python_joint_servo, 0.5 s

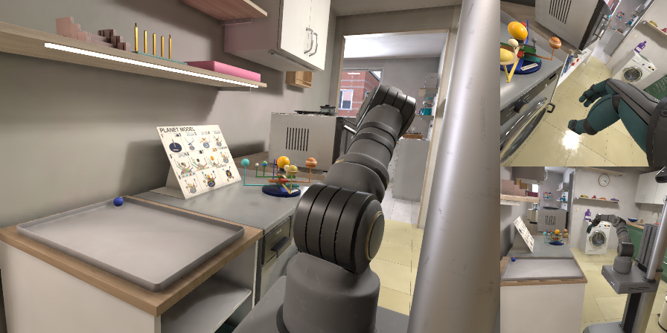R joints 101 47 30 53 -15 46 17, 152 -622 179, 29 1 -96, -2 -100 -2, 38, tips 12 14 104, 18 65 105, 4 65 105. Torso joints 525. Base. Camera -19 414 348, 46 -87 -18, -88 -48 5
arm.servo_j([1.767, 0.815, 0.522, 0.923, -0.260, 0.804, 0.289])
arm.gripper.move(0.038)
arm.move_thumb(0.012, 0.014, 0.104)
arm.move_index(0.018, 0.065, 0.105)
arm.move_middle(0.004, 0.065, 0.105)
torso.move(0.525)
base.move(0.000, 0.000, 0.000)

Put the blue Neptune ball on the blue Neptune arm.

arm.servo_j([1.767, 0.816, 0.522, 0.922, -0.260, 0.805, 0.289])
base.move(-0.003, 0.158, 0.000)
